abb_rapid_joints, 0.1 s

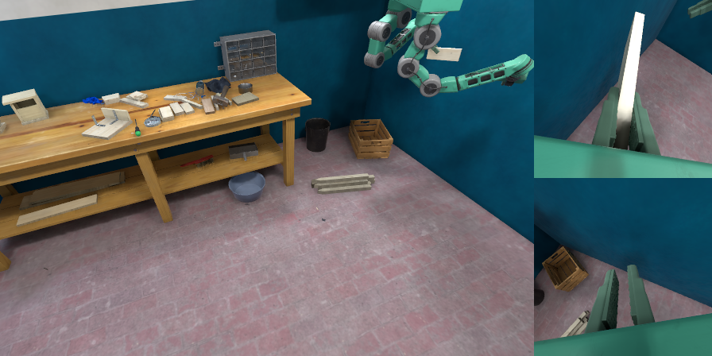R joints 19 -17 58 75 92 -122 159, 510 -218 954, 38 67 -64, 87 -49 1, 15. L joints 34 -68 54 131 90 -115 160, 317 221 1005, 63 -53 -58, -64 -77 0, 14. Torso joints 247. Base. Camera -702 -1816 1604, -7 77 -64, 100 5 -5
T_ROB_R: MoveAbsJ [18.9,-17.2,58.4,75.0,91.9,-122.4,158.8], vmax, fine, tool0;
T_ROB_R: g_MoveTo 15.0;
T_ROB_L: MoveAbsJ [34.1,-67.6,54.4,131.1,90.5,-115.4,159.9], vmax, fine, tool0;
T_ROB_L: g_MoveTo 13.9;
Set_torso [246.5];
Set_base [0.0,0.0,0.0];

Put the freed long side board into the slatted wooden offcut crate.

T_ROB_R: MoveAbsJ [18.9,-17.2,58.4,75.1,92.0,-122.6,159.0], vmax, fine, tool0;
T_ROB_L: MoveAbsJ [34.2,-67.6,54.6,131.3,90.7,-115.7,160.3], vmax, fine, tool0;
T_ROB_L: g_MoveTo 0.0;
Set_torso [238.9];
